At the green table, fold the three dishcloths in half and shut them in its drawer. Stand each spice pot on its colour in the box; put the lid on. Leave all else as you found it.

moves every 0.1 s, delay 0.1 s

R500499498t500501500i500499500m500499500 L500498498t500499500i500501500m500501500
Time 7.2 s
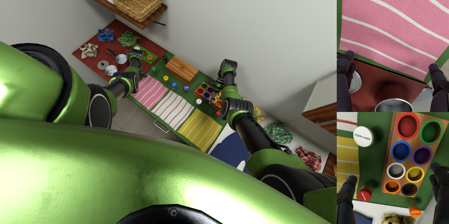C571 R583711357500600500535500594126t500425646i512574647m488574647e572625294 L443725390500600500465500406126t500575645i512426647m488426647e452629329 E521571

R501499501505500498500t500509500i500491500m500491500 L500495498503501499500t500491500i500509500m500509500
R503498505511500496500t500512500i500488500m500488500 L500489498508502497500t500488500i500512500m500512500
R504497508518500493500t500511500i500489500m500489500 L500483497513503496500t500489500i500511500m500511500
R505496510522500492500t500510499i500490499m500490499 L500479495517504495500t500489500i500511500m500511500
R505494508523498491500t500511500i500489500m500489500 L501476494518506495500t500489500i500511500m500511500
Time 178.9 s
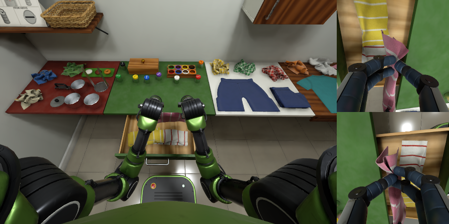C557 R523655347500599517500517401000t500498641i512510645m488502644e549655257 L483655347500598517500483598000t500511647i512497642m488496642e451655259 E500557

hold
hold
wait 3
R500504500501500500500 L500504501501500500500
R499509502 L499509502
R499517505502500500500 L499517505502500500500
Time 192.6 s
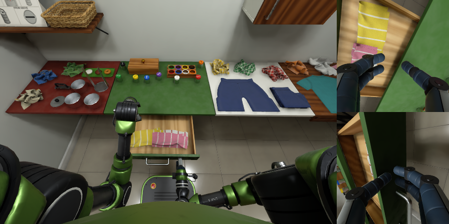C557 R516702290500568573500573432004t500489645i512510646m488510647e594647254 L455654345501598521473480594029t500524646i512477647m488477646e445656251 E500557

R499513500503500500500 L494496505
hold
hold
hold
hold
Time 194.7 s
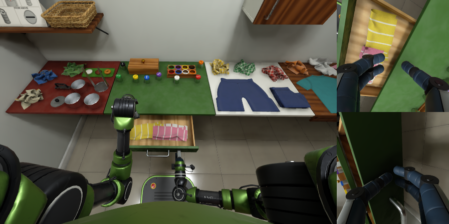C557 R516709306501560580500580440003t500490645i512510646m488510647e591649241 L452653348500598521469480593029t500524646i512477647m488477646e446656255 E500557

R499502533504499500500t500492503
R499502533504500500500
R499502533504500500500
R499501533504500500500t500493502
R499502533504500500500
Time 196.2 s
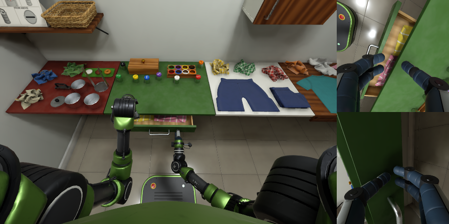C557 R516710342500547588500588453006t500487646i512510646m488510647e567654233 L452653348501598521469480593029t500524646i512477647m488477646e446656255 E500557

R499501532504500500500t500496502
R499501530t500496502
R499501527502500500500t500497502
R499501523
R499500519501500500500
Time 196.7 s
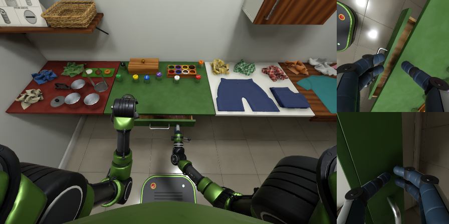C557 R516711352501543590500590457005t500488646i512510646m488510647e560656239 L452653348501598521469481593029t500524646i512477647m488477646e446656255 E500557

R499500516t500497501
R499500515501499500500
R499500515t500497501
R499500515
R499500515501500501500
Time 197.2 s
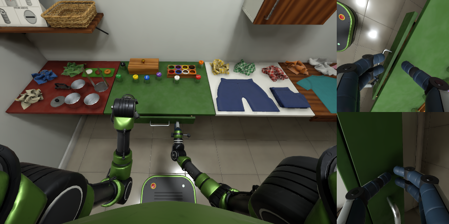C557 R516711359501542591500591458004t500489646i512510646m488510647e557656242 L452653348501598521469481593029t500524646i512477647m488477646e446656254 E500557

R500500515
R499500513
R499499511
hold
hold
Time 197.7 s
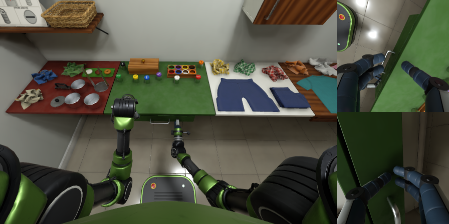C557 R516711364500541591500591459004t500489646i512510646m488510647e554656246 L452653348501598521469481593029t500524646i512477647m488477646e446656254 E500557

hold
hold
R499500504
R499500506
R499500508
R499500508
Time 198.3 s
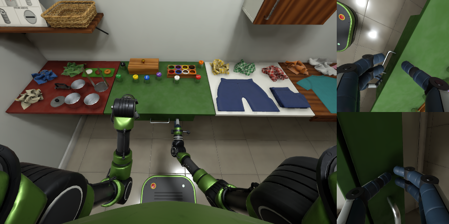C557 R516711365500541591500591459004t500489646i512510646m488510647e554656247 L452653348501598521469481593029t500524646i512477647m488477646e446656254 E500557

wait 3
Rt500496501
hold
hold
R499499503
R499499504
R500499505
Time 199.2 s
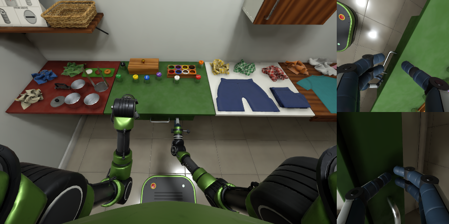C557 R516711366500541591500591459004t500489645i512510646m488510647e553656248 L452653348501598521469481593029t500524646i512477647m488477646e446656254 E500557

R500499505t500496502
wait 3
R499500504t500494503
R499500505
R499500506t500493503
R499501507
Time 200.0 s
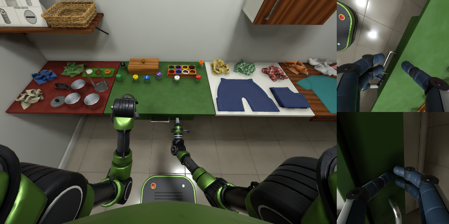C557 R516711367500540591500591460002t500491645i512510646m488510647e553656248 L452653348501598521469480593029t500524646i512477647m488477646e446656255 E500557

Rt500492504
R500501507t500491504
hold
Rt500490504
Rt500489504
hold
R500501506t500484504i500504500m500504500
R500500501499500500500t500473503i500513500m500512500
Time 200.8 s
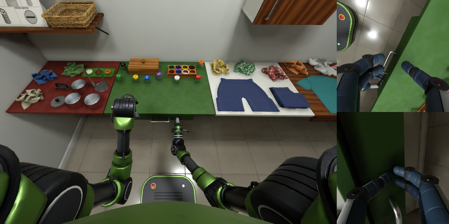C557 R516710368500540592500592460002t500491644i512510646m488510647e553656249 L452652349501598521469480593029t500524646i512477647m488477646e446656255 E500557

R501497494498500500500t500462502i500520500m500520500
R503492485496500500500t500453499i500523500m500523500
R504487476495500500500t500454497i500517500m500517500
R505485470493500500500i500510500
R508484467492500501500t500480497
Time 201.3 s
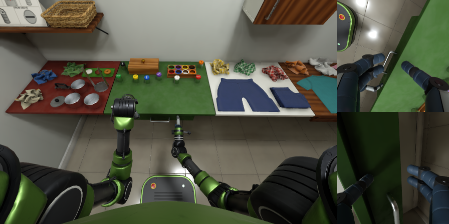C558 R516711360500545589500589455066t500451644i512535647m488535647e555658242 L451654347501598521469481593029t500524646i512477647m488477646e445657253 E500557

R512476467490502502500t500490499
R517470468487503503500t500501501
R522464472483504505500t500518503
R526458475481504506500t500520503
R529453478480505507500t500516502
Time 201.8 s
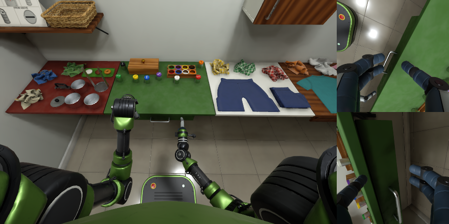C557 R523700350502559580495580441071t500449645i512537647m488537647e566654229 L452653348501598521469481593029t500524646i512477647m488477646e446656254 E500557

R531451480479506507500
R534451484479507507500
R536452487480508507500
R539453490480510507500
R542454493481511507500
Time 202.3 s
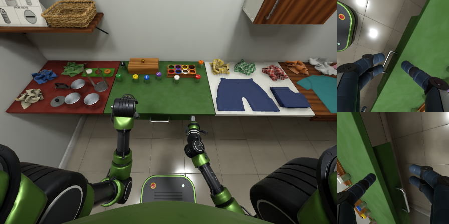C557 R536682343502579561481560423059t500461646i512537647m488537647e568651217 L452653348501598521469481593029t500524646i512477647m488477646e446656254 E500557

R544455494481511507500
R545456495481511507500
R547458496481512507500
R549461497482513506500
R552466498482515506500
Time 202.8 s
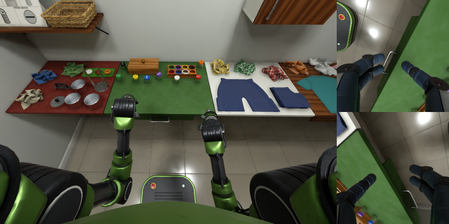C557 R552667341501591541465539415059t500461646i512537647m488537647e558653223 L452653348501598521469481593029t500524646i512477647m488477646e446656254 E500557

R555471498483516505500
R558475499484517504500
R558478499485517504500
R551482499487515503500
R541486499490513502500
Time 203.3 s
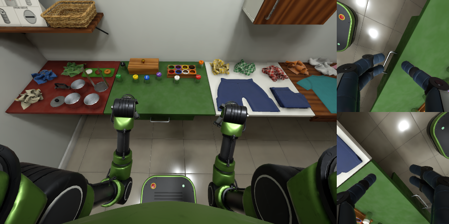C557 R576655340500598518443515419059t500461646i512537647m488537647e555656246 L452653348501598521469481593029t500524646i512477647m488477646e446656254 E500557

R526491499493508501500
R514495499
hold
hold
hold
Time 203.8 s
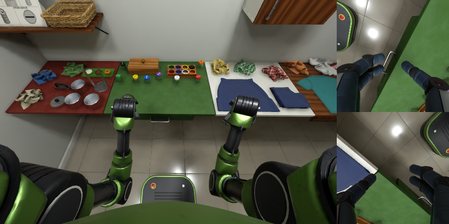C557 R584653340500599510436508424059t500461646i512537647m488537647e558655257 L452653348501598521469481593029t500524646i512477647m488477646e446656254 E500557

hold
B502500500
B508500500
B516500500
B525499500
L500501502 B534499500
